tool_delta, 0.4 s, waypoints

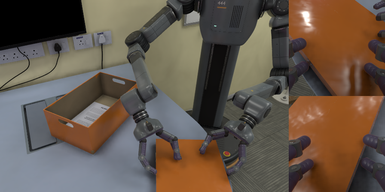R 73 666 549, 46 62 -64, -88 23 -42, 83, tips 22 -51 175, 22 51 176, -22 51 176, -22 -51 176. L 267 665 560, -67 53 -52, -69 -19 70, 99, tips 22 59 176, 22 -59 176, -22 -59 176, -22 59 176. Camera 716, 0 56 83, 100 0 0

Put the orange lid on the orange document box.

R501490506499500500501t500500500i500500500m500500500r500500500 L502509509499500501500t500500500i500500500m500500500r500500500
